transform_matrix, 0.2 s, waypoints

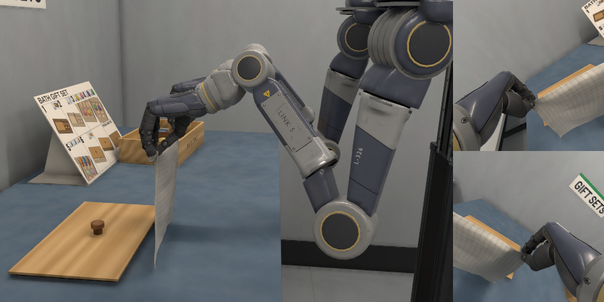R 506 -110 251, 38 6 -93, 93 2 38, 0, tips 16 33 123, 21 46 124, 6 48 126, -13 47 122, -28 49 109. L 501 108 251, 38 -5 -92, -93 -2 -38, 0, tips 15 -38 123, 22 -48 125, 6 -46 125, -13 -47 122, -27 -49 109. Base. Camera 286 958 475, 9 -96 -26, -100 -10 2
right matrix: -0.040 0.926 0.376 0.506 0.998 0.020 0.056 -0.110 0.044 0.377 -0.925 0.251; gripper: 0.000; thumb: 0.016 0.033 0.123; index: 0.021 0.046 0.124; middle: 0.006 0.048 0.126; ring: -0.013 0.047 0.122; little: -0.028 0.049 0.109
left matrix: 0.002 -0.925 0.380 0.501 -0.999 -0.021 -0.045 0.108 0.050 -0.379 -0.924 0.251; gripper: 0.000; thumb: 0.015 -0.038 0.123; index: 0.022 -0.048 0.125; middle: 0.006 -0.046 0.125; ring: -0.013 -0.047 0.122; little: -0.027 -0.049 0.109
base: 0.000 0.000 0.000

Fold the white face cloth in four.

right matrix: -0.039 0.933 0.357 0.500 0.998 0.020 0.058 -0.110 0.047 0.358 -0.932 0.240; thumb: 0.019 0.064 0.109; index: 0.018 0.028 0.115; middle: 0.005 0.037 0.119; ring: -0.013 0.048 0.122; little: -0.028 0.050 0.109
left matrix: 0.003 -0.933 0.361 0.496 -0.999 -0.020 -0.043 0.108 0.047 -0.360 -0.932 0.240; thumb: 0.020 -0.067 0.108; index: 0.019 -0.029 0.115; middle: 0.005 -0.037 0.120
